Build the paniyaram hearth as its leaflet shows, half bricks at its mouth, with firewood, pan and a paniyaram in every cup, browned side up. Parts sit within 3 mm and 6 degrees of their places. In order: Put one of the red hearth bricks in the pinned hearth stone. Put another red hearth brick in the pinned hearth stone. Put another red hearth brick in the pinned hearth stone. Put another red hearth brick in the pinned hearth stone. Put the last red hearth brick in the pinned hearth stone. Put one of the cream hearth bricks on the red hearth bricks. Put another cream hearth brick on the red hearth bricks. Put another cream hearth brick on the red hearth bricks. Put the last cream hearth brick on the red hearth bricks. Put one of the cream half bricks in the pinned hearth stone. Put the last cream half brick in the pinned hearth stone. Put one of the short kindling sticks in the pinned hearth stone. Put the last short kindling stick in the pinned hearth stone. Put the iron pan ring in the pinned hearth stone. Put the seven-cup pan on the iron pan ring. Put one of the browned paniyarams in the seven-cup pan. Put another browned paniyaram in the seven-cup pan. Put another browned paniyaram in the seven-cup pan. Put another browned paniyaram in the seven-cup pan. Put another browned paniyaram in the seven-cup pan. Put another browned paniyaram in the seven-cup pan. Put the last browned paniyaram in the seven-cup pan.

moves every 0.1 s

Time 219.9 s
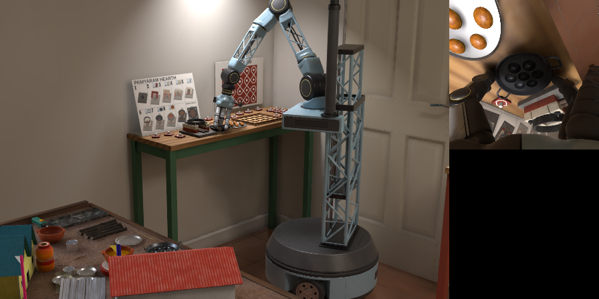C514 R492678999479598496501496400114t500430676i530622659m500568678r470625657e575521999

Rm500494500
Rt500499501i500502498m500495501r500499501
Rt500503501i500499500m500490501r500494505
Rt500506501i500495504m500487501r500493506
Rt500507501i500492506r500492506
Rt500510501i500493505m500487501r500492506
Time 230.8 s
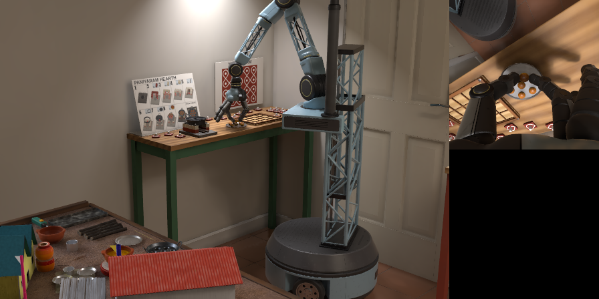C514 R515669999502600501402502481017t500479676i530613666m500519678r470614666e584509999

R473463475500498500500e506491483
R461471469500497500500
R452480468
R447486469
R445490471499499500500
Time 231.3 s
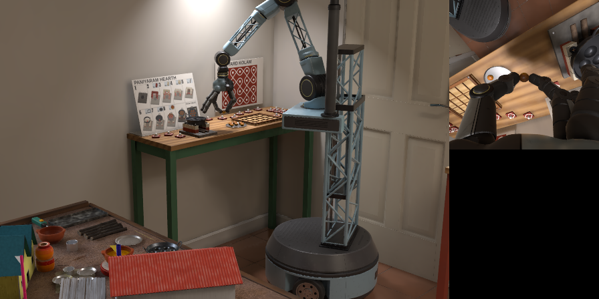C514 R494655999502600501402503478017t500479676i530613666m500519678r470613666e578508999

R444492473
R444493474500499500500
R445494474e461521503
R450501476
R459510480500499501500
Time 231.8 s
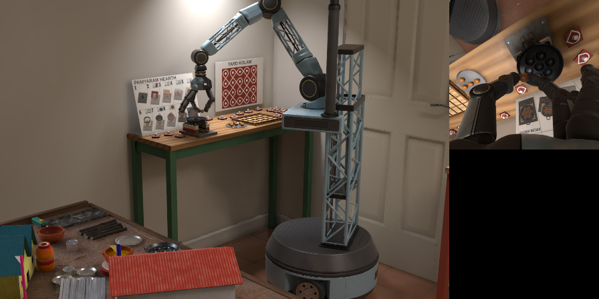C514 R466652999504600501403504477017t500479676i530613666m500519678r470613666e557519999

R476519488
R491523496
R500516501
hold
hold
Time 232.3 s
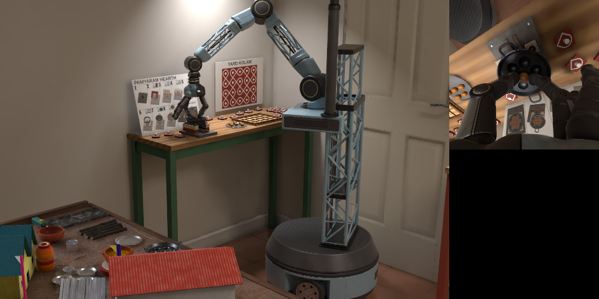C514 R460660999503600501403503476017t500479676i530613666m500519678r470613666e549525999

hold
hold
hold
R501501500
R501502500t500502500m500497499
Rt500501500m500499500
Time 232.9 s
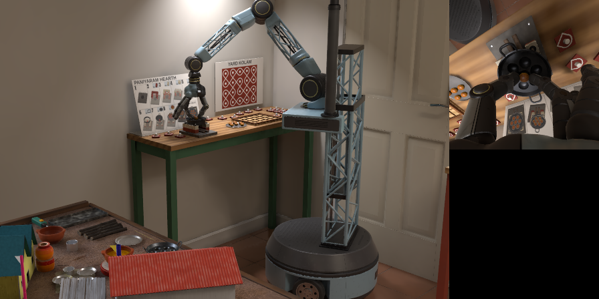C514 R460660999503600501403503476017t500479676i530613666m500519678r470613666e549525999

Rt500499500m500501500
hold
Rt500499500m500501500
Rt500499500m500502500
Rt500497500m500504500
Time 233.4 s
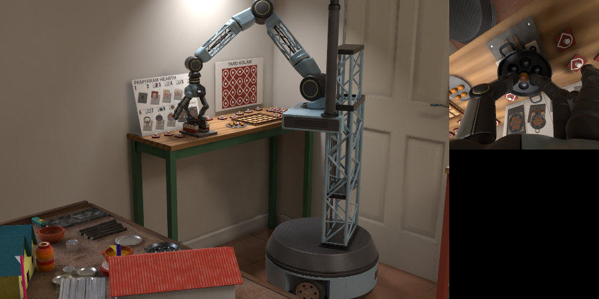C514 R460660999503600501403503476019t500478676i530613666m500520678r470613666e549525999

hold
Rm500504500
hold
hold
hold
R500497500
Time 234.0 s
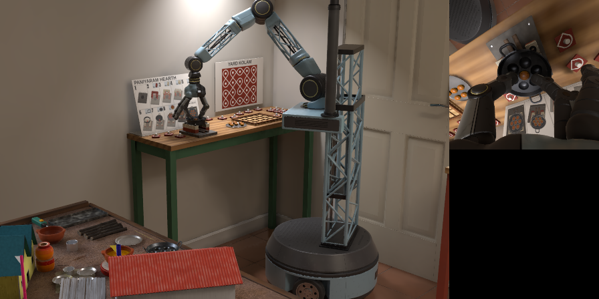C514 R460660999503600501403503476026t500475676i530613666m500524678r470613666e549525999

R500486500
R502474502500501500500i500504497m500499500r500504497
R513471509500507500500i500508494r500508494
R526477519500514500500i500509493r500509493
R538495528500519500500i500508494r500508494e533481501
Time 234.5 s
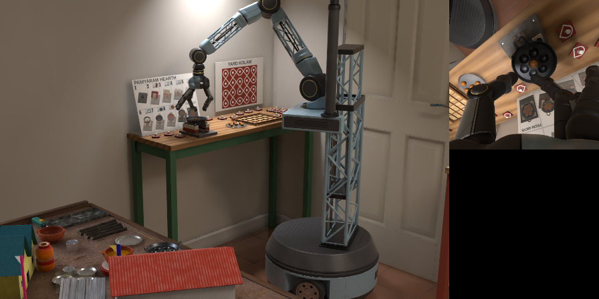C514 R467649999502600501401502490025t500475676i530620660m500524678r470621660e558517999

R545511534500521500500i500505496
R548521537499522499500r500503498
R548522536499523499500
R548522535500523499500
R548523535500523500500r500501499
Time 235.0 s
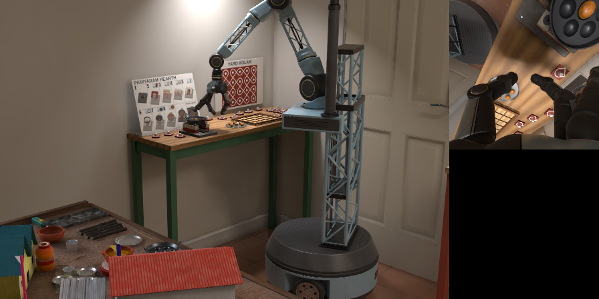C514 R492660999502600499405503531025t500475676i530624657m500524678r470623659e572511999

R547522535500522500500r500502498
R544521533500520499500
R531520524501515499500
R519519513501510500500e499504508
R508512505r500503497
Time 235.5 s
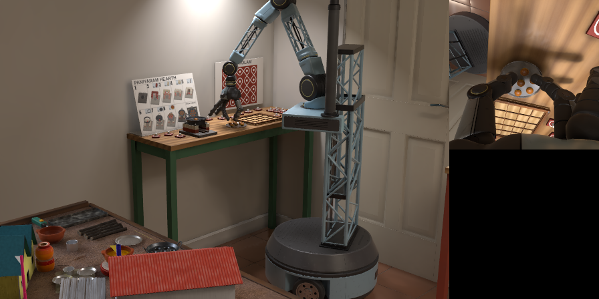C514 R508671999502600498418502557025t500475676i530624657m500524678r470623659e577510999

hold
hold
hold
hold
R499507499
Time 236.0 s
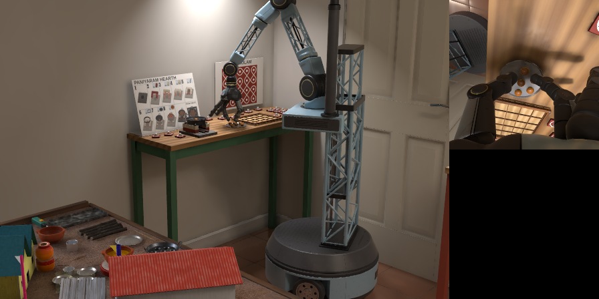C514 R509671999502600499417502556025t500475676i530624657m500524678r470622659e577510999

R498514497
R498517498
R500515499t500503500r500502498
R501509500t500506500m500496501
R500503500500500500500
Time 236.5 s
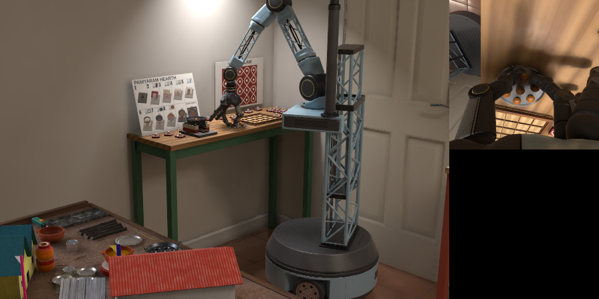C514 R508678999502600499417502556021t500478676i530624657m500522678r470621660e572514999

Rt500506500m500496501r500503497
Rt500506500m500495500
Rt500503499i500499501m500496499r500503498
Ri500495504m500496498r500500499
Ri500494505r500499501
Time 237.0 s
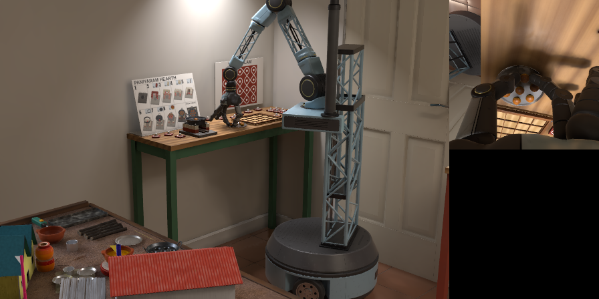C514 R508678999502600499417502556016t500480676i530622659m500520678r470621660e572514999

Ri500494505r500495504
Ri500494505r500493505
R500499499i500495504r500496503
R498489498r500496503
R493478496500501500500
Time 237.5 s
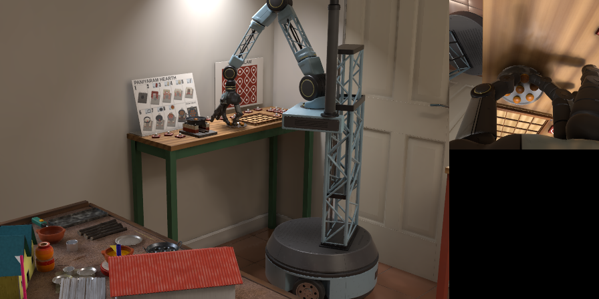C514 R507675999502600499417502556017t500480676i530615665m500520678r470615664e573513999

R479474487500504500500
R464476477500507500500
R453477470500508499500
R450475468500508499500e482503487
R450476467500508500500e481505489
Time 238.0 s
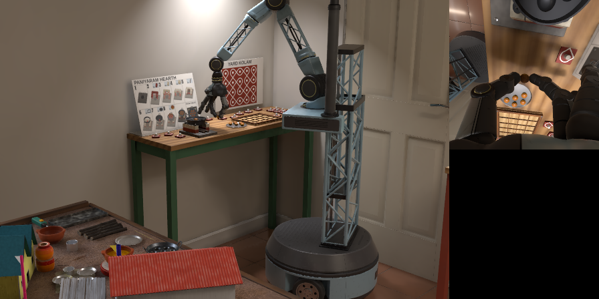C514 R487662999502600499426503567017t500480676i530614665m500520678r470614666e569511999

R450479466500508501500
R452486464500506500500
R456493464500503500500
R469504473
R483511484
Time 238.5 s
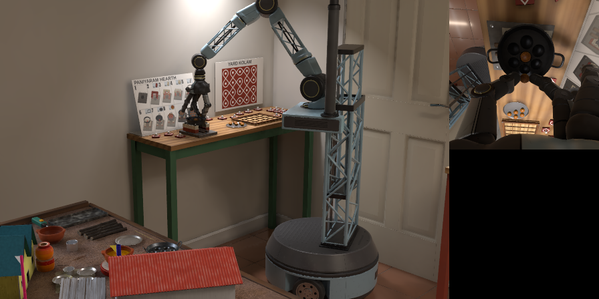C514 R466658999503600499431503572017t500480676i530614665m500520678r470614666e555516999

R494510494499501501500
hold
R501500501500500501500
R501499500
R500500500
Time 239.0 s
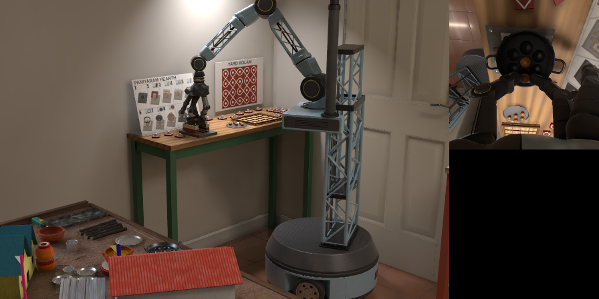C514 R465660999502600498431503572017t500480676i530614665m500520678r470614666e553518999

hold
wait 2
R500501499
R499501498
hold
hold
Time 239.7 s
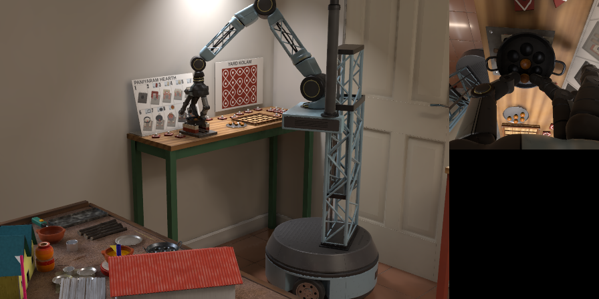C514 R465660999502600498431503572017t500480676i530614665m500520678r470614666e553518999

hold
Rt500501500m500498500
Rt500499500m500499500
R500500500m500501500
Rt500499500
Rt500499500m500502500
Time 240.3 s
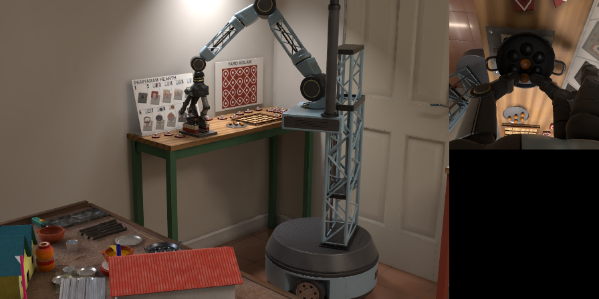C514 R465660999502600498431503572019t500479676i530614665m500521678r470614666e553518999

Rt500498500
Rt500497500m500503500
hold
hold
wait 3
R501494501500501500500
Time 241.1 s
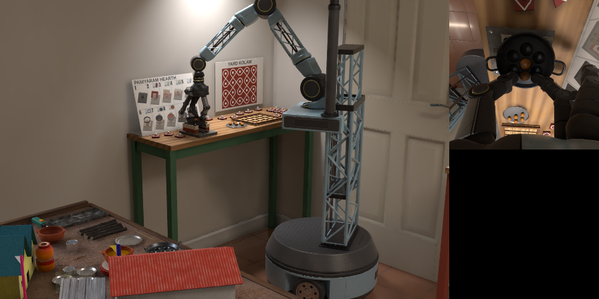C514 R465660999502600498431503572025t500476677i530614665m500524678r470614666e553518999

R504484504500502500500
R513485513500508500500t500498500i500504497r500504497
R527498526500517500500t500498499i500507494m500499500r500507494e521489504
R538511537500523500500i500508493r500509493
R543516542500526500500i500507494r500507494
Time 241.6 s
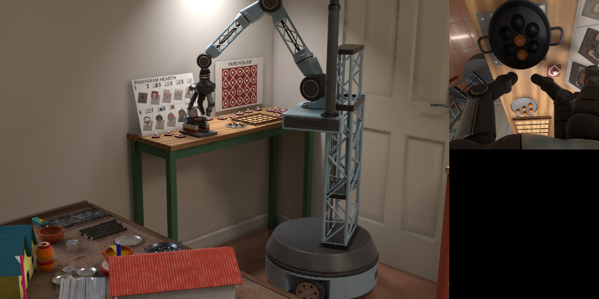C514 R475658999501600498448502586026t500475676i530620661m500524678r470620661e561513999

R545518542500528500500r500505496
R545518543500528500500
R545518543500527499500i500501499
R544518542500527499500
R538516537500524500500e511499511
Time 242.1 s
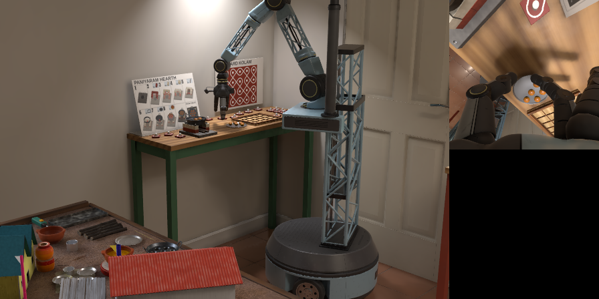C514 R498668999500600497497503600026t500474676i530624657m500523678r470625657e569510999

R529512528501518500500e509500510
R518507517501511499500e504500505
R507503507e501500501
Re499500499
R500500500500500500500
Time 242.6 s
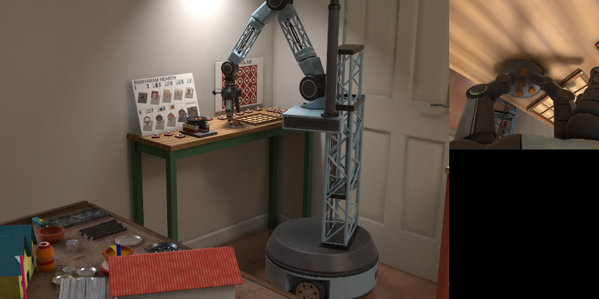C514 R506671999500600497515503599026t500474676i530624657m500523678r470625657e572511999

hold
hold
R501505499500492500500
R501512499500486500500
R501517499500490500500
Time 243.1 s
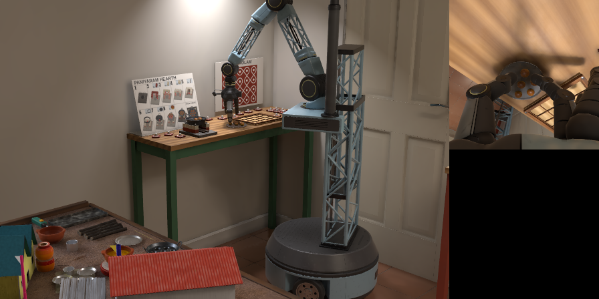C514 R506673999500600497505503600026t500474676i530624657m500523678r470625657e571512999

R501518500t500501500m500499500
R500512500t500504500m500495500
hold
R500502499t500504500
Rt500504500m500496500
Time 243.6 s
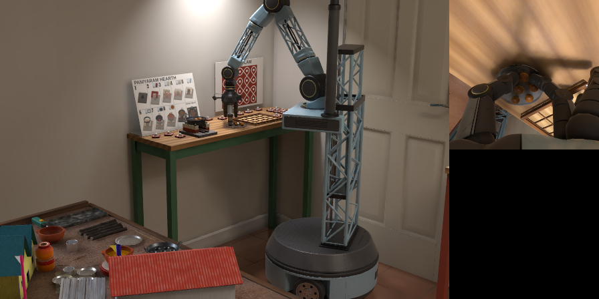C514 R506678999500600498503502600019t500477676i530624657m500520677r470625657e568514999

Rt500500501m500500501
Rt500501499i500497503m500498499r500498501
Rt500501499i500494505r500496503
Rt500503499i500493506m500497499r500496504
Ri500493505r500493505
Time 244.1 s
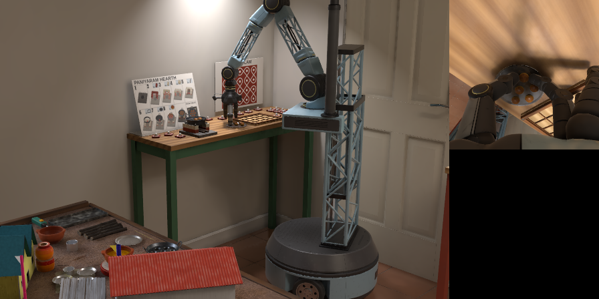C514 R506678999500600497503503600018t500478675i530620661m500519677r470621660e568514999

Ri500494504r500493505
hold
R500500500i500498502r500497503
R499490498
R495480494500501500500
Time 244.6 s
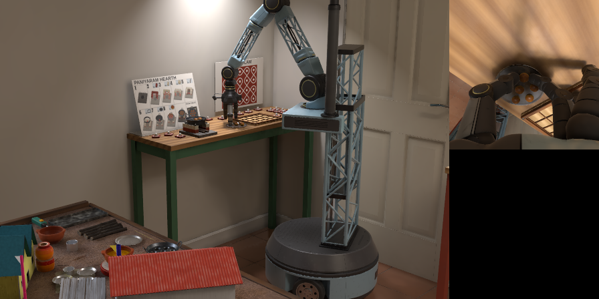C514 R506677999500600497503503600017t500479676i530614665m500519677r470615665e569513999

R483475480500506500500i500499501r500499501
R471477466500511500500m500496499r500501499
R463478458500513500500r500502498
R461477455500514500500
R461478454500515500500r500499500e489498476
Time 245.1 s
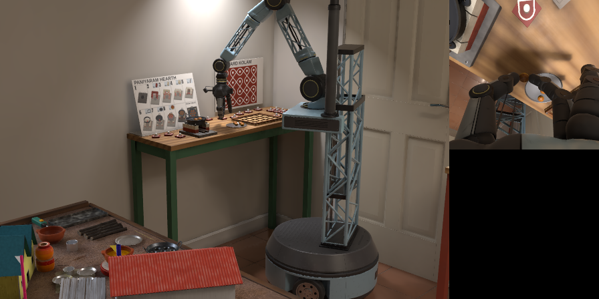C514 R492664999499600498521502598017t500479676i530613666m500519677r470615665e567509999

R460478454500515500500e489499479
R461477455500514500500
R462479455500514500500
R464486457500513500500
R468496462499512500500
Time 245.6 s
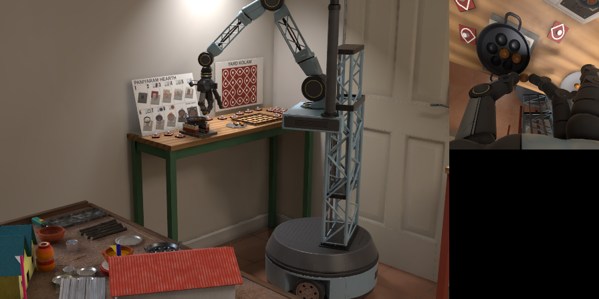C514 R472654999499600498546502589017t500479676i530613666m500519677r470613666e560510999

R480511477499507501500
R493522492
R500517500
hold
R500500500
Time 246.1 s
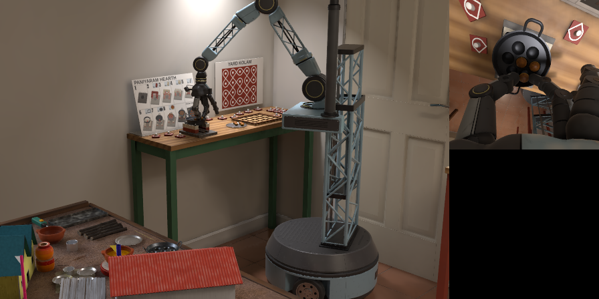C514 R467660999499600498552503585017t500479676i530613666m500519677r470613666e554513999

hold
hold
hold
hold
R500501501
R499502502t500501500m500498500
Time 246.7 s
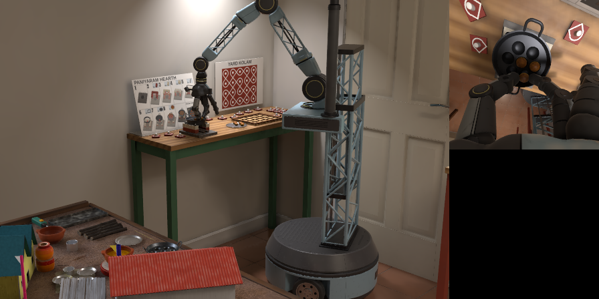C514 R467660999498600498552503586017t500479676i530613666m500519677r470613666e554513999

Rm500499500
Rt500499500m500501500
hold
Rt500499500m500501500
Rt500499500m500501500
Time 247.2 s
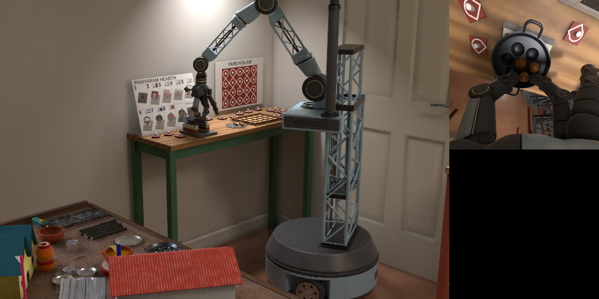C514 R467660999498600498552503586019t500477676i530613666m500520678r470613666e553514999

Rt500498500m500502500
Rm500503500
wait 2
Rm500502500
hold
R500497500
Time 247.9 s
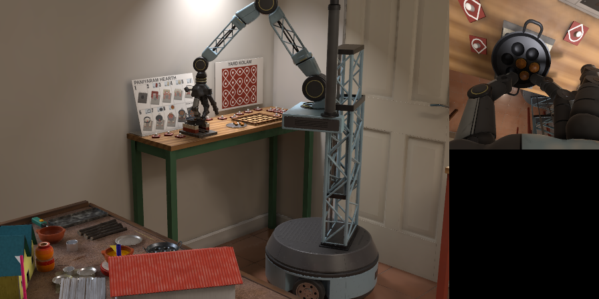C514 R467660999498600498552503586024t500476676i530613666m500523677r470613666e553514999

R501486501m500499500
R504476504500501500500t500499500i500504497m500499500r500504497
R518481519500507500500i500508494r500508495e522489504
R531495535500513499500i500509493m500500501r500509494e523490509
R539508546500516500500i500507494r500507494
